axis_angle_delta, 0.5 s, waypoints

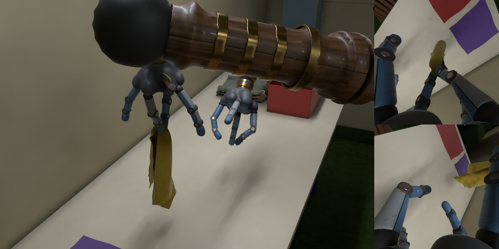R 551 -137 212, 1 71 -70, 98 14 17, 45, tips 0 -32 179, 146 0 158, 0 32 178, -146 0 157. L 638 140 384, 1 0 -100, -6 100 0, 0, tips 0 9 182, 116 0 177, 1 -9 183, -115 0 177. Base. Camera 136 910 870, 42 -77 -47, -89 -46 -4

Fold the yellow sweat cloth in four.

right position: -0.3 3.1 -0.2; rotation: 0.69 0.42 -0.59 13.8; thumb: 0.0 0.0 0.0; index: 0.0 0.0 0.0; middle: 0.0 0.0 0.0; ring: 0.0 0.0 0.0
left position: -3.6 -0.7 5.5; rotation: -0.01 1.00 -0.05 0.5; thumb: 0.0 -2.9 -1.8; index: 0.0 0.0 0.0; middle: -0.1 3.9 -2.6; ring: 0.0 0.0 0.0
base: 0.0 0.0 0.0
